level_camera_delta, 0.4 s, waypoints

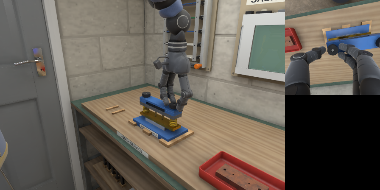R 108 249 620, -1 100 0, -43 0 90, 39, tips 0 -32 176, 15 28 177, -15 29 178. Camera 1170, -1 34 94, 100 2 0

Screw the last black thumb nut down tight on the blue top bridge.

R500496500500500500531t500486500i500518500m500517500
